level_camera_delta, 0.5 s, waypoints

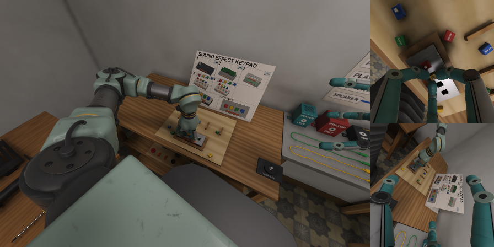R 358 229 220, -66 49 57, 42 -40 82, 142, tips 0 -82 147, 71 41 147, -71 41 147. L 15 538 380, 1 100 1, 45 -1 89, 14, tips 0 16 133, 13 -7 133, -13 -7 133. Base. Camera 570, 0 76 65, 100 0 0

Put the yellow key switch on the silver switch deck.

R500500500 L500500500500500500508t500503500i503498500m496497500 B500500500
